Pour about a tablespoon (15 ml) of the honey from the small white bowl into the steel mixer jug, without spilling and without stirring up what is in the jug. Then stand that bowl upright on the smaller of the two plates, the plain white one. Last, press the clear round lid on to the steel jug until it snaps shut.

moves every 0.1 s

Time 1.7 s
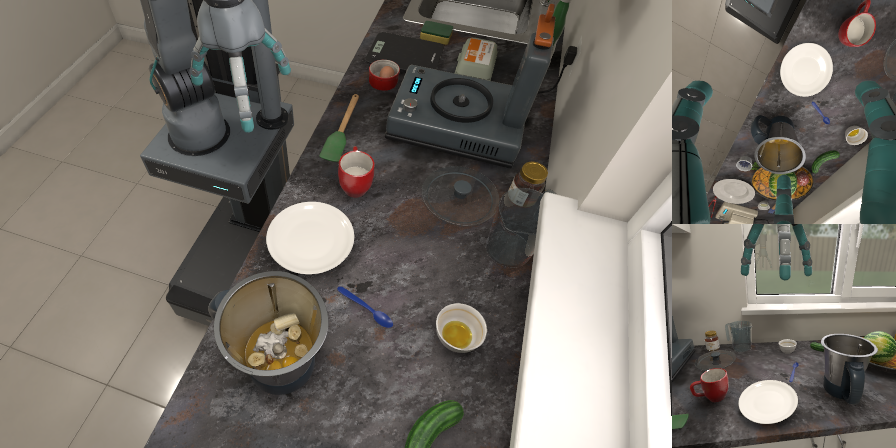C555 R462622401500600500594500466142t500418647i571541647m429541647e421585463

R499499500t500501500i499500500m501500500
R501501499t500505500i496498500m504498500
R504504497499499499500
R511510493498498498500t500504500i496498500m504498500
R518516489496496498500t500503500i497498500m503498500
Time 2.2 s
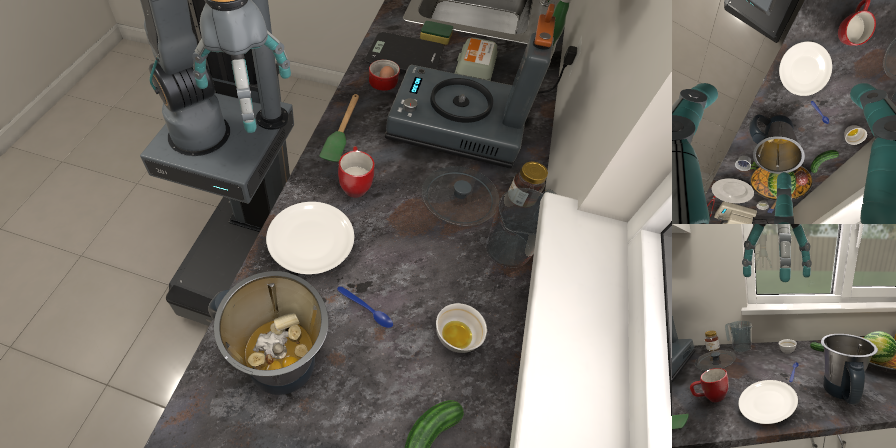C555 R464623401501600499594499467137t500423647i566538647m434538647e422586463

R528524483494494497500t500503500i497498500m503498500
R537531478492492496500t500503500i497498500m503498500
R544537474491491495500t500499500i499500500m501500500
R548540471490491494500t500506502i491495502m509495502
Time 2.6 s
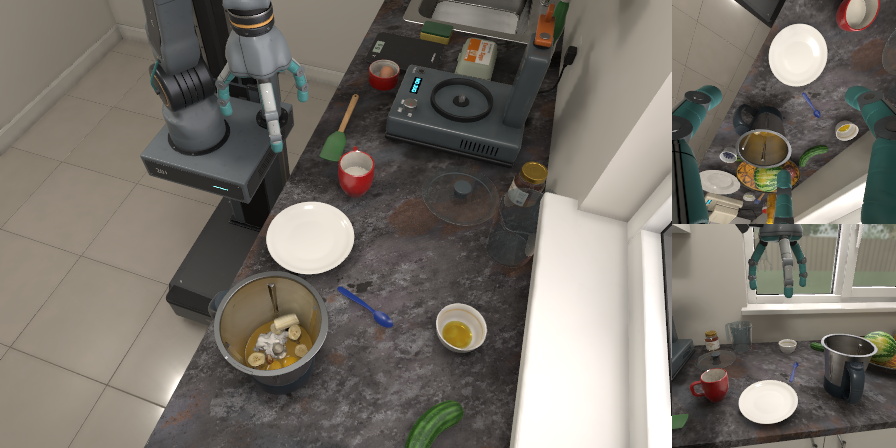C555 R474632394504600493596495474129t500426647i563536647m437536647e425587460

R550542470490491493500t500501500i501500500m499500500
R551543470490490493500t500507501i492495501m508495501
R551543470490490493500t500498499i502501499m498501499
R552543470489490493500t500504500i494496500m506496500
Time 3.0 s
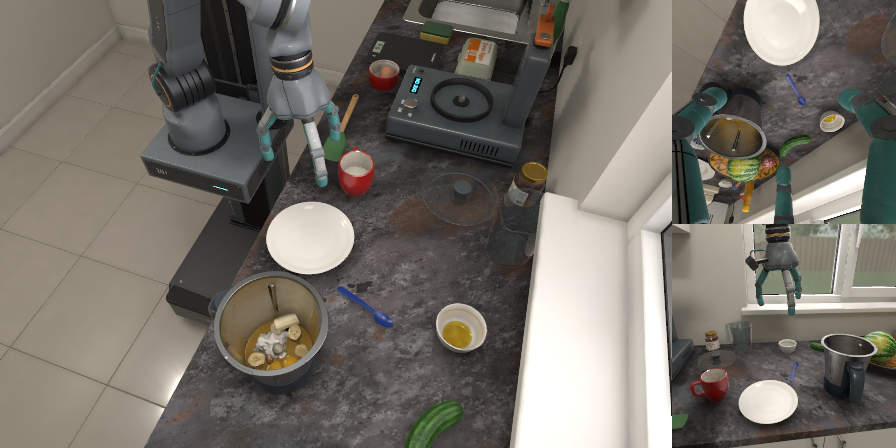C555 R490645385511598484598487485118t500431648i557533648m443533648e432590455

R552543469489490493500t500497499i505503499m495503499
R551543469489490493500i505503499m495503499
R551543469489490493500
R550543469489490494500
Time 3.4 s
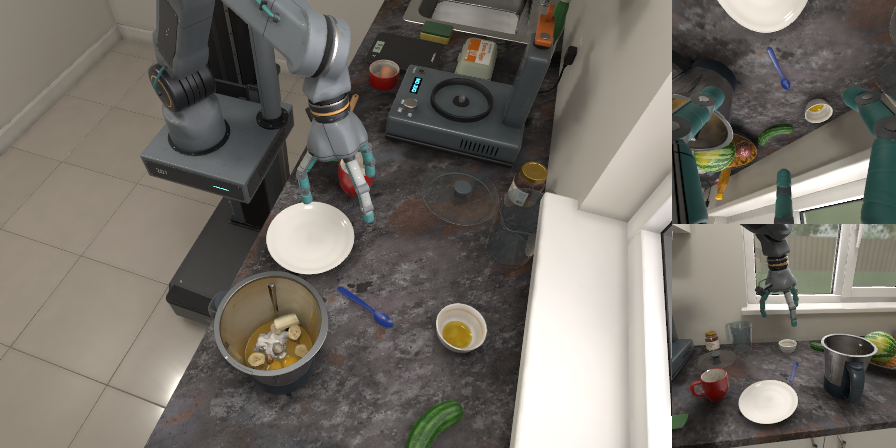C555 R506658375519595475598480497126t500429647i562535647m438535647e440595448

R551543469489490494500
R551544470489490494500
R551544469489490493500
R551543469489490493500
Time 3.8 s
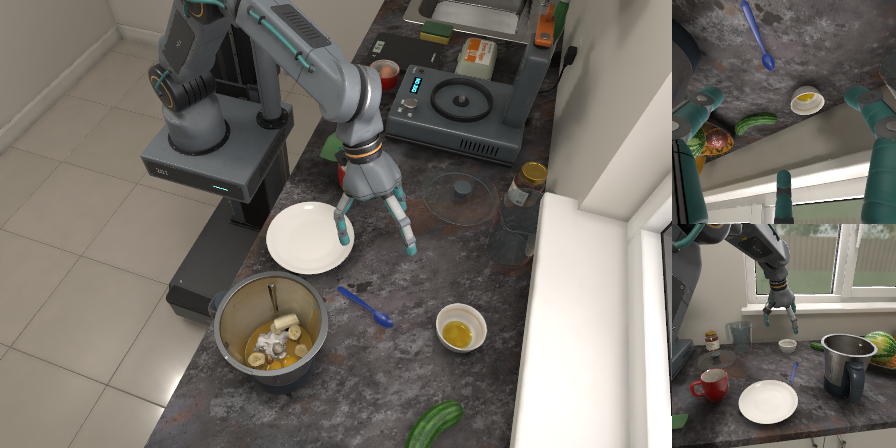C555 R522672365527591467596475510128t500428647i562536647m438536647e450603441

R551543469489490493500
R551543469489489493500
R550543469489490494500
R548543470490490494500
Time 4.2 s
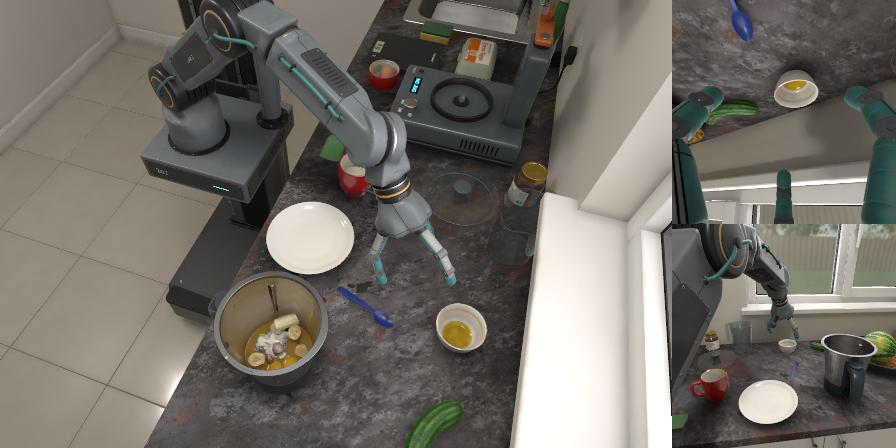C555 R538685356537585462593470523128t500428647i562536647m438536647e460614433

R542540472490491495500
R536535476491492495500
R527527481493494496500
R518519487495496497500
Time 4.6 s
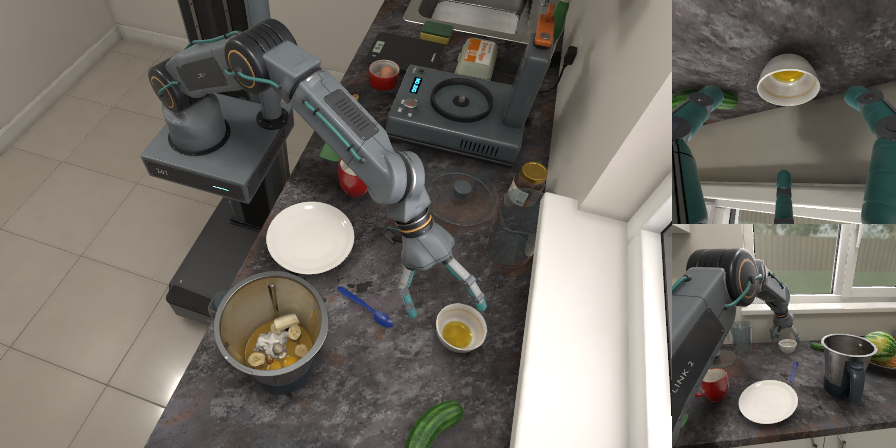C555 R551696348544579458589469533128t500428647i562536647m438536647e468627427

R510512492496498498500
R505506496
hold
hold
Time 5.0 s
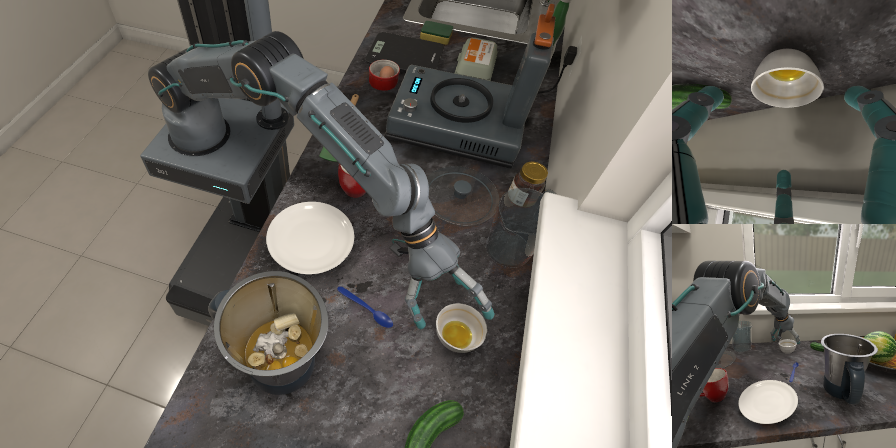C555 R554700346546577456588469536128t500428647i562536647m438536647e469630425

hold
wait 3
R498498501
R498497501
hold
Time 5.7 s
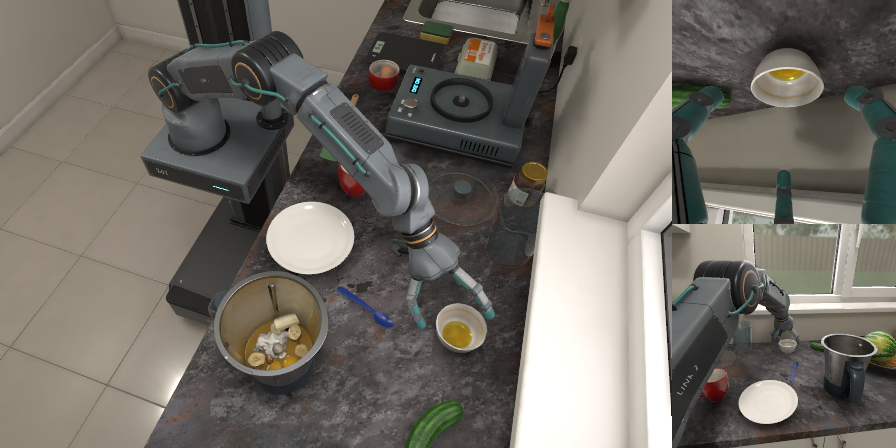C555 R554699346546577456588469536128t500428647i562536647m438536647e469630425

hold
hold
R501502498
R504506496
R509514491501499500500
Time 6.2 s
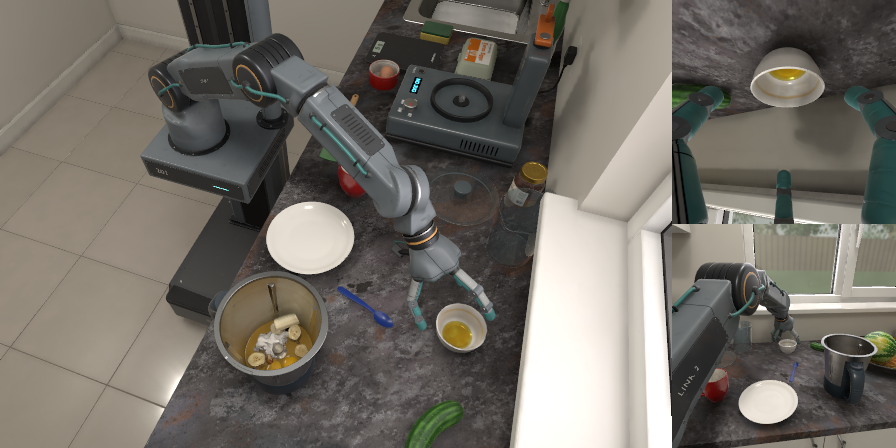C555 R554700345546577456588469536128t500428647i562536647m438536647e470631425

R513520488
R516525485
R517526484500500500500t500503500i497498500m503498500
R515524485t500505500i496498501m504498501
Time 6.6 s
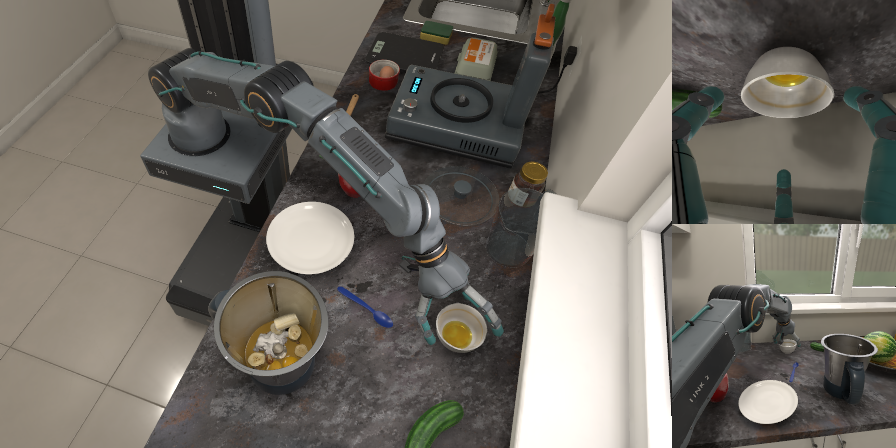C555 R559708340546578457588469536124t500430647i561535647m439535647e474642421

R513521488t500503500i498499500m502499500
R509516491t500503501i496498501m504498501
R506510495t500498500i501501500m499501500
R503505497t500503501i495497501m505497501
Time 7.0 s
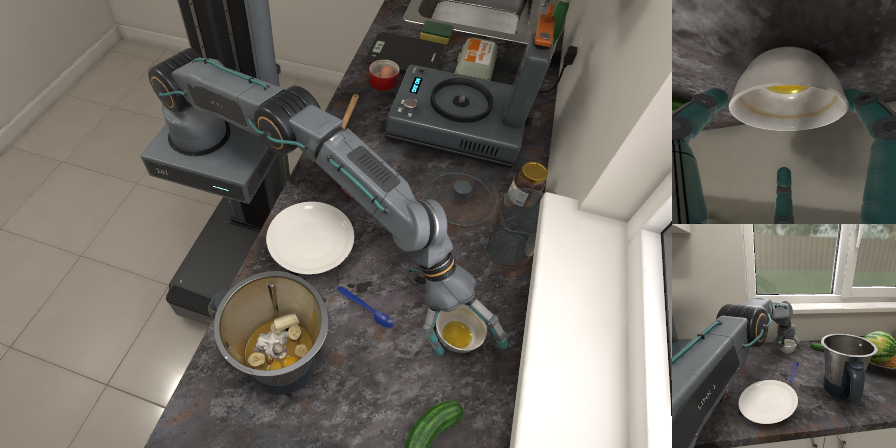C555 R562713337546578457588469536120t500432647i559534648m441534648e477653418

Rt500498499i502501499m498501499
Rt500504500i496497500m504497500
Rt500503499i499499499m501499499
Rt500511499i492495499m508495499
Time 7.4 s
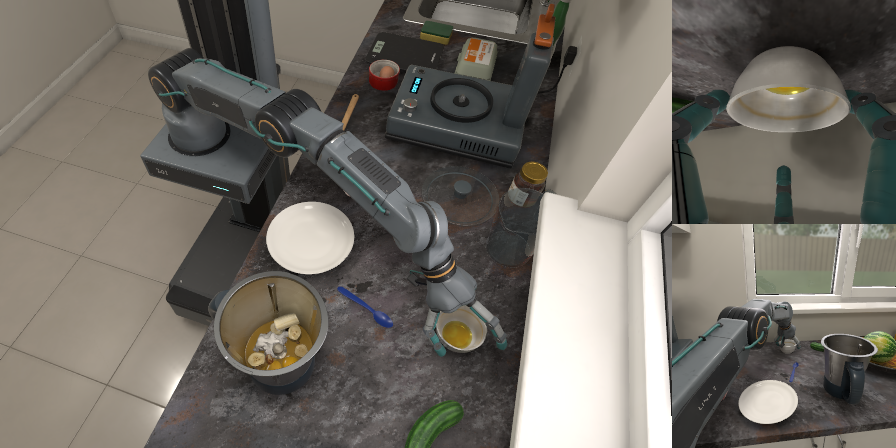C555 R563713337546578457588469536112t500436647i555532647m445532647e477655418

Rt500510499i491495499m509495499
Rt500498500i499500500m500501500
Rt500499501i497498501m502499501
Rt500504501i491494501m508496501
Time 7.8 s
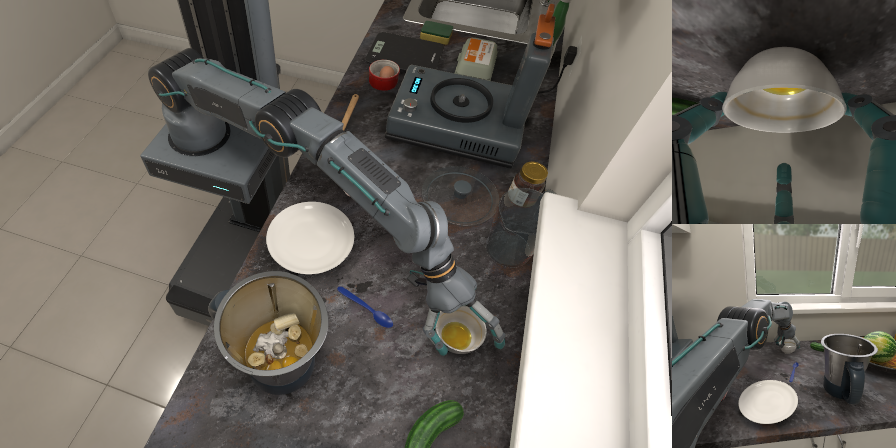C555 R563714337546578457588469536103t500439647i551530647m449529647e477655418

Rt500513500i484491499m516491499
Rt500514500i484491499m514492499
Rt500515499i485488498m511494498
Rt500513499i488485498m505497499
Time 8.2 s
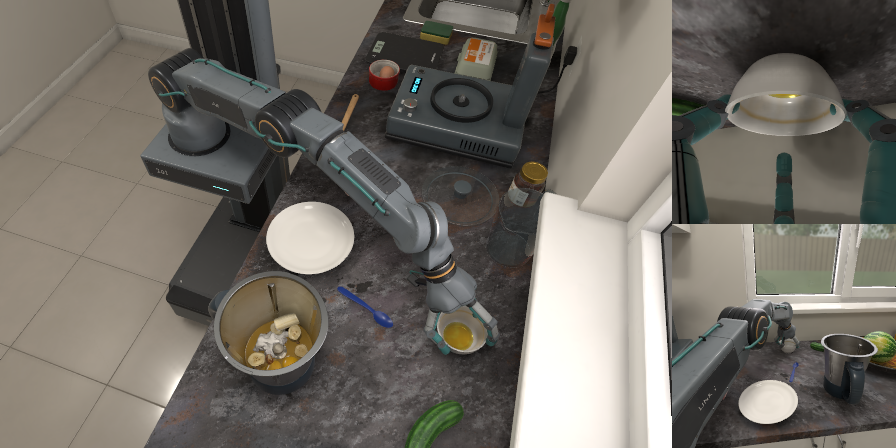C555 R563714337546578457588469536085t500444647i546532647m466520646e477655418

Rt500509500i492486499m499500500
Rt500506500i495488500m494503501
Rt500504500i496489500m492504501
Rt500503500i497491500m493504501
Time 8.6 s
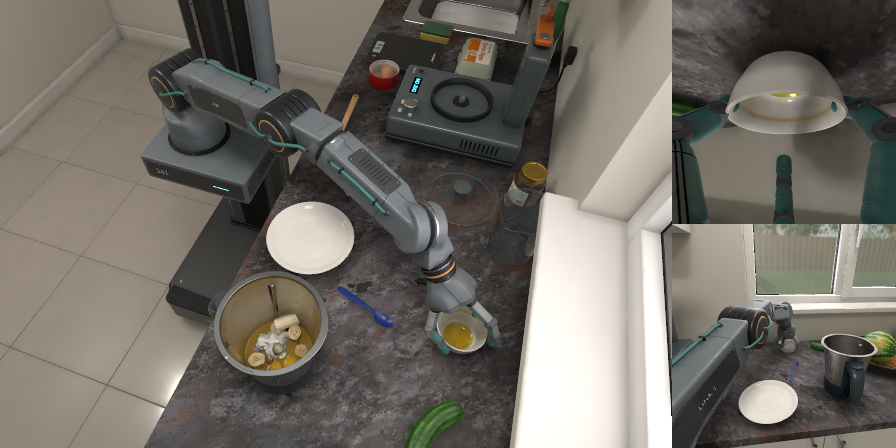C555 R563714337546578457588469536091t500443646i549531647m460523647e477655418

Rt500503500i496492500m494503500
R498498501t500504500i494492500m497502500
R497496502t500508500i488489499m504498499
R496494503t500513500i482486499m511494499
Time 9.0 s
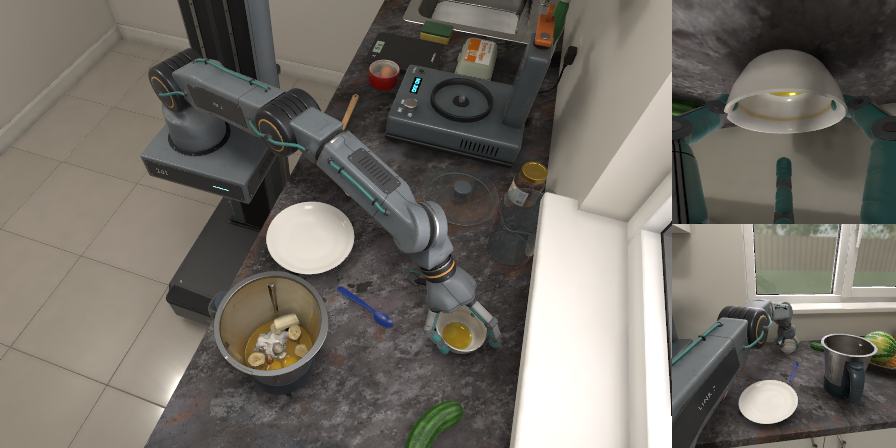C555 R563714337546578457588469536092t500443646i549530647m459524646e477655418

R492490508
R486488513i484485498m507496499
R477489522i487484499m502499500
R468492529t500510500i490485499m499501500
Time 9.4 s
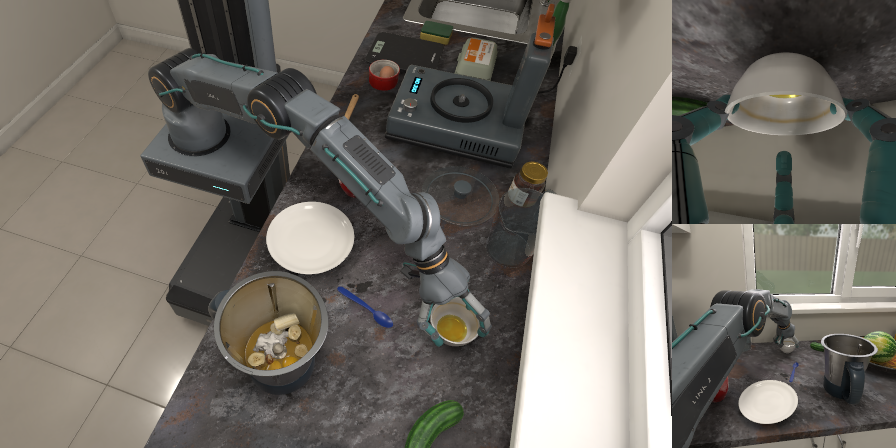C555 R559711341546577457588468536084t500444646i547532647m467519646e475645420

R462495536t500509500i492486499m496502501
R459497538t500508500i493487500m494503501
R460499537t500507500i494488500m494503501
R464502534
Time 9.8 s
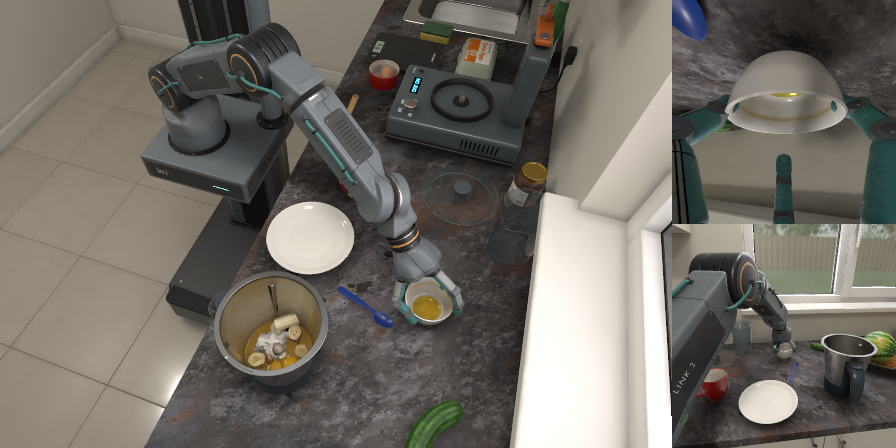C555 R547710352546577456587468537090t500443646i550531647m461522647e468627427

R472505526t500510500i488486499m502499499
R481508518t500512500i484484498m507496499
R489508510i483484498
R494506505i484484498
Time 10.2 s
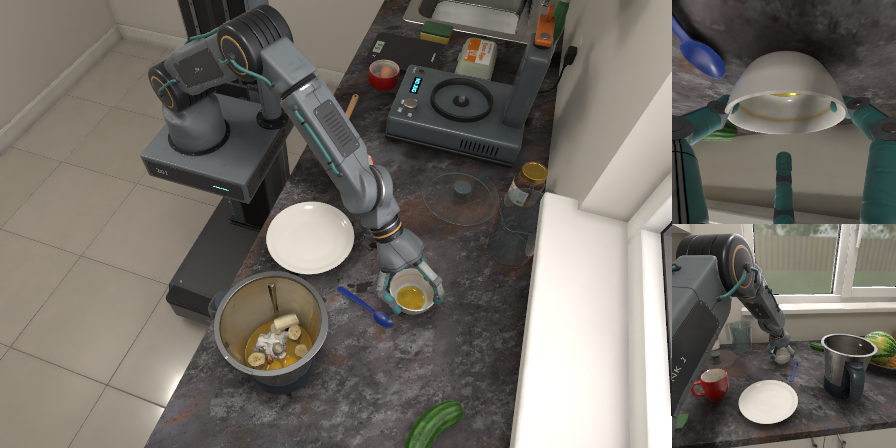C555 R541713358546577457588468536085t500444646i548531647m466519646e464621430

Rt500511500i487485499m501500500
Rt500510500i489487499m497502500
Rt500508500i492488499m494503500
Rt500507500i493489500m493504501
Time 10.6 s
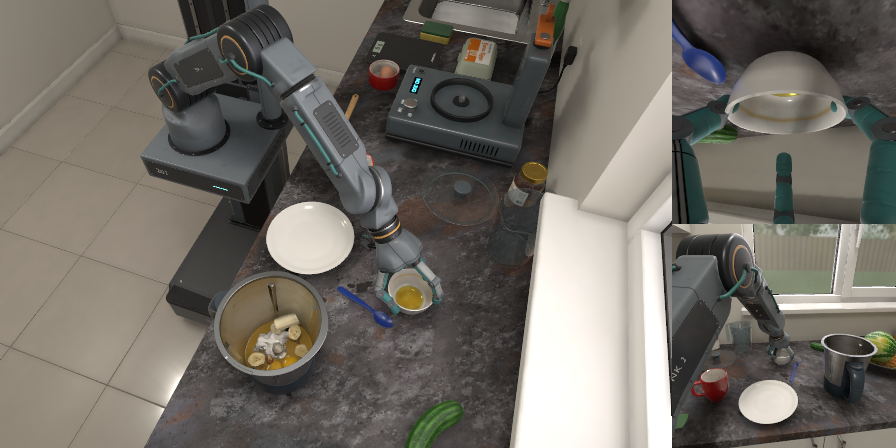C555 R541714358546578457588469536088t500444646i549531647m463521646e464621430

hold
Rt500509500i489487499m501500500
Rt500508500i488489499m504498499
Rt500503500i496496500m502499500
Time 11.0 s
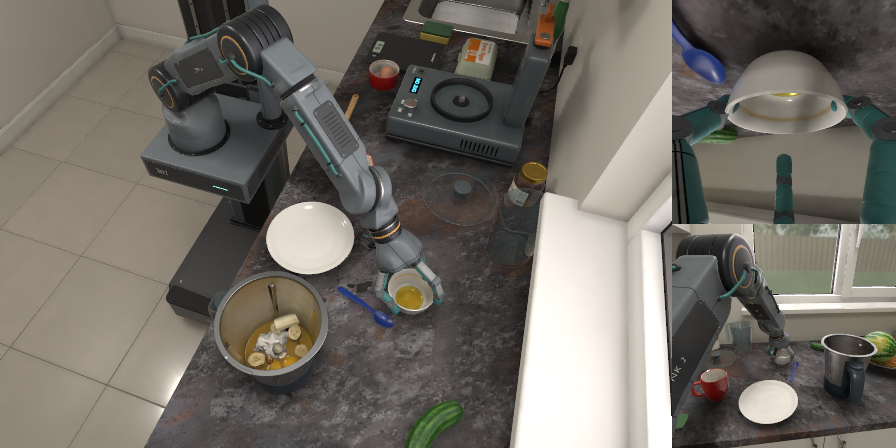C555 R541714358546578457588469536089t500444646i549531647m463521646e464621430

Rt500499500i501501500m498501500
Rt500497500i503501500m495503500
Rt500495500i504502500m493504500
Rt500488500i511505500m482510500
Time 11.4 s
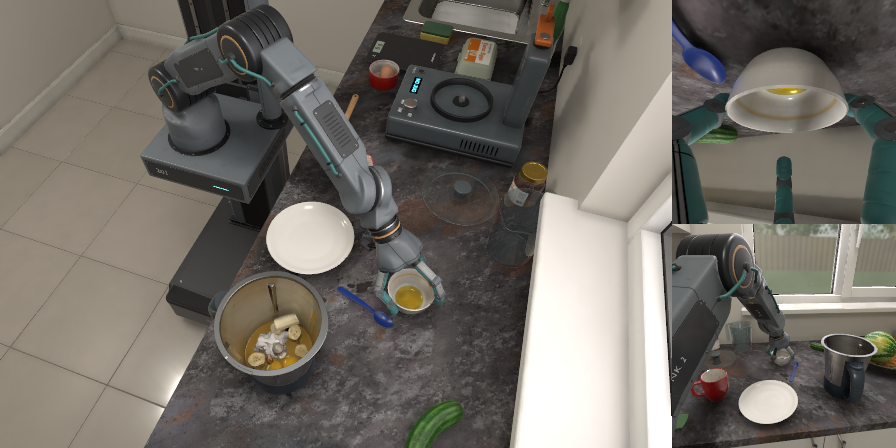C555 R541714358546578457588469536099t500439646i553533647m457525647e464621430

Rt500490500i509504500
Rt500497500i503500500
Rt500502500i497497500
Rt500503500
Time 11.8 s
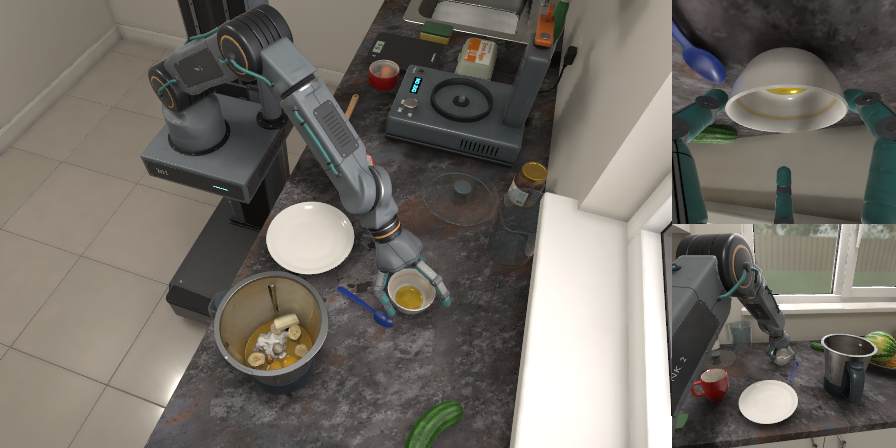C555 R541714358546578457588469536116t500434647i558534647m444532646e464620430

hold
R499500501502501502500
R498501501505502504500
R498502502509504507500
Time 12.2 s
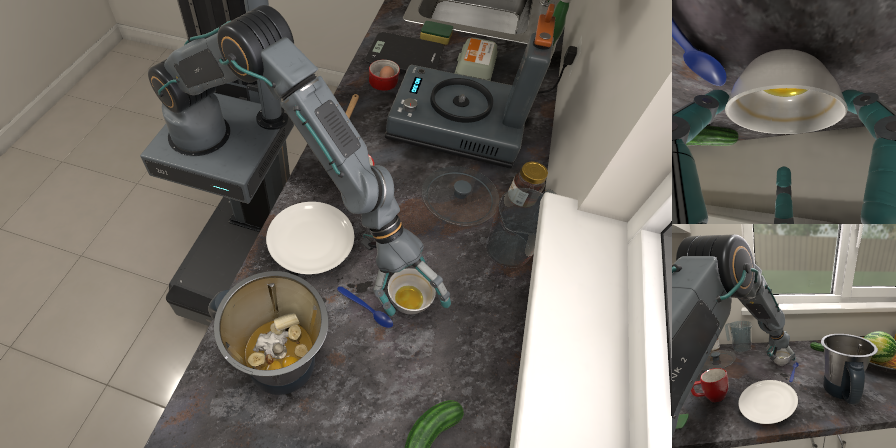C555 R541714358544580458589470535115t500434647i557533647m443533646e465621430

R496503502514506510500
R496504503517507512500
R495504503519508514500
R495504504519508515500
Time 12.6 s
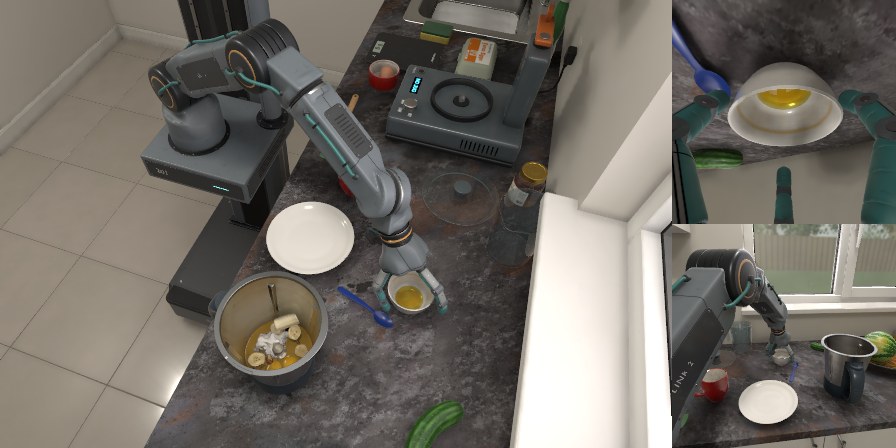C555 R539716359530591470594476523115t500434647i557533647m443533646e467626428

R495504504519508515500t500504500i496498500m503498500
R495505504518508515500
R495505504517507515500t500501500i500499500m501500500
R495504503514506513500t500502501i496497501m506497501
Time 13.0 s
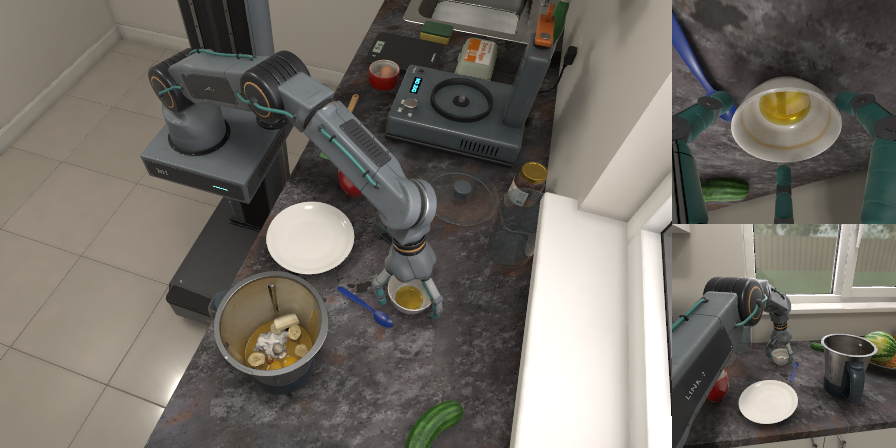C555 R538718360513598486599488512109t500437647i555531647m446531646e472638423

R496503503511504510500t500501500i499499500m501500500
R497501503507503506500t500503500i494497500m506496500
Rt500499500i501501500m499500500
Rt500499500m498501500
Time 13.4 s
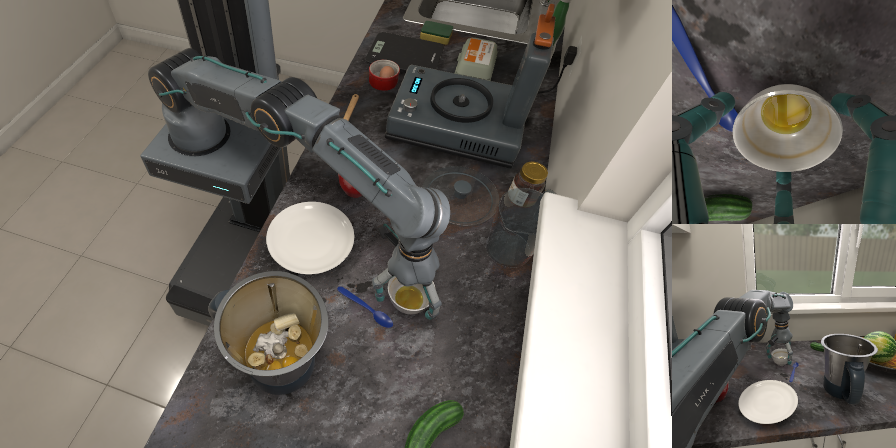C555 R537718361506600494600494508104t500439647i552530647m449529647e476649419

Rt500504500i496497500m505497500
Rt500512500i491495500m510494500
Rt500512500m510494500
Rt500509500i491495500m504498500
